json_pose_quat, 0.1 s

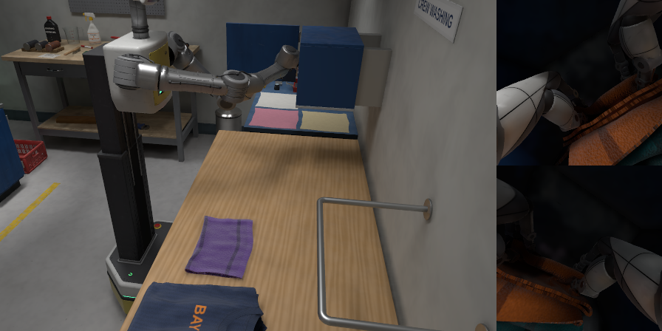R 833 216 1195, 52 11 -85, 86 -1 52, 8, tips 16 34 134, 27 55 136, 6 60 135, -11 55 132. L 832 340 1194, 78 -9 -62, -63 -7 -77, 5, tips 16 -34 135, 27 -54 136, 2 -56 138, -11 -50 130. Base. Camera 722 -1504 1749, -13 85 -51, 99 15 1
{"right": {"position": [0.833, 0.216, 1.195], "rotation": [0.151, 0.674, 0.686, 0.229], "gripper": 0.008, "thumb": [0.016, 0.034, 0.134], "index": [0.027, 0.055, 0.136], "middle": [0.006, 0.060, 0.135], "ring": [-0.011, 0.055, 0.132]}, "left": {"position": [0.832, 0.340, 1.194], "rotation": [0.266, -0.645, 0.629, -0.342], "gripper": 0.005, "thumb": [0.016, -0.034, 0.135], "index": [0.027, -0.054, 0.136], "middle": [0.002, -0.056, 0.138], "ring": [-0.011, -0.050, 0.130]}, "base": [0.000, 0.000, 0.000]}

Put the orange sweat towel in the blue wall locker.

{"right": {"position": [0.826, 0.213, 1.193], "rotation": [0.151, 0.675, 0.685, 0.227], "gripper": 0.000, "thumb": [0.020, 0.069, 0.119], "index": [0.019, 0.033, 0.125], "middle": [0.006, 0.052, 0.131], "ring": [-0.011, 0.047, 0.129]}, "left": {"position": [0.824, 0.338, 1.192], "rotation": [0.266, -0.645, 0.630, -0.340], "gripper": 0.000, "thumb": [0.021, -0.071, 0.119], "index": [0.020, -0.033, 0.125], "middle": [0.005, -0.042, 0.129], "ring": [-0.011, -0.048, 0.129]}}
